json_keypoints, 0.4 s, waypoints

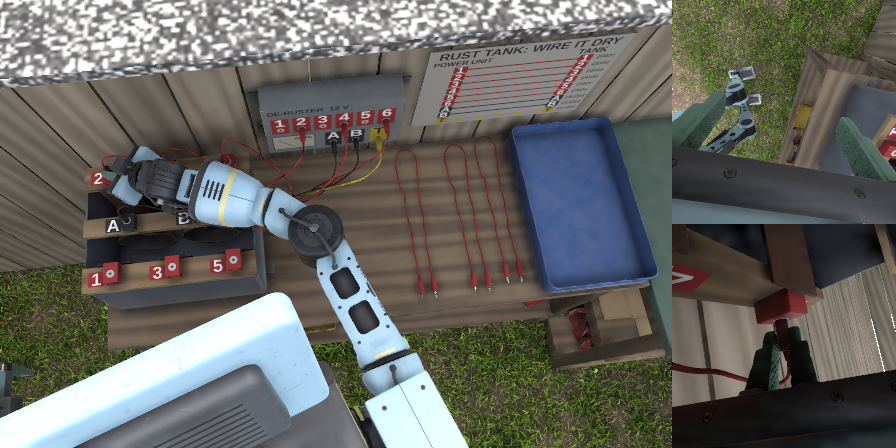R 759 55 1010, 65 53 -55, -63 78 0, 11. L 356 318 1101, 0 -1 -100, 93 -36 0, 110. Base. Camera 123 -150 2075, 28 -15 -95, -45 -89 1
{"right": {"points": [680.8, -8.4, 1076.0, 768.8, 42.6, 1010.3, 749.0, 67.1, 1010.3]}, "left": {"points": [355.9, 318.7, 1221.3, 416.7, 294.2, 1101.6, 295.6, 341.4, 1101.0]}, "base": [0.0, 0.0, 0.000]}

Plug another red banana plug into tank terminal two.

{"right": {"points": [680.1, -7.9, 1075.6, 772.2, 38.3, 1010.4, 745.6, 71.4, 1010.2]}, "left": {"points": [355.6, 318.2, 1220.8, 416.3, 293.8, 1101.0, 295.2, 341.0, 1100.5]}, "base": [-0.4, 0.2, 0.000]}
